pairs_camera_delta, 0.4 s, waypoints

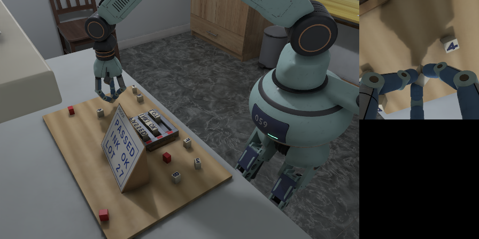R -236 -84 1009, -1 78 63, -95 -21 24, 12, tips 0 -10 143, 16 5 146, -15 4 145. Base. Camera 1429, 0 -78 -62

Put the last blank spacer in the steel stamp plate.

position x=+128 y=+31 z=-84 rotation rx=+1.3 ry=+19.8 rz=+18.0 grip=-12 thumb thumb_x=+0 thumb_y=+3 thumb_z=-2 index index_x=-13 index_y=-4 index_z=-6 middle middle_x=+13 middle_y=-3 middle_z=-6 | base forward=+0 left=+0 turn_left=+0.0
